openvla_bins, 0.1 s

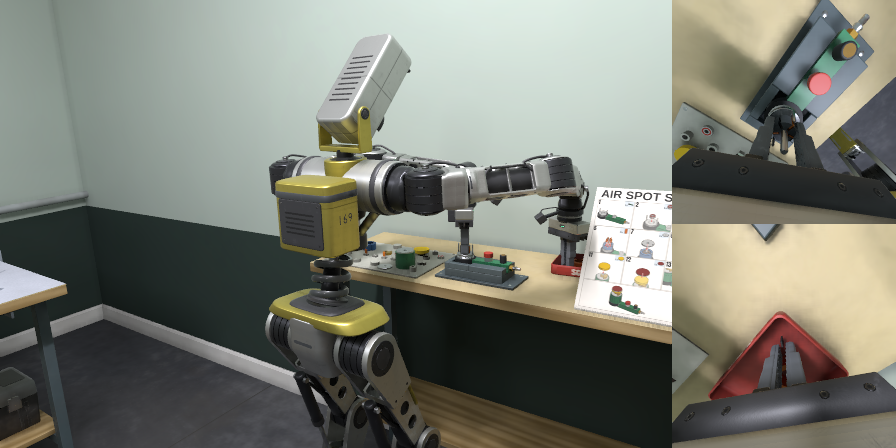R 643 106 1582, 6 97 23, -35 -20 91, 8. L 361 66 1595, 6 97 24, -25 24 -94, 28. Base. Camera 536, -6 -97 -23

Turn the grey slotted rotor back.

128 127 128 128 128 128 20 128 128 128 128 128 128 57 128 128 128
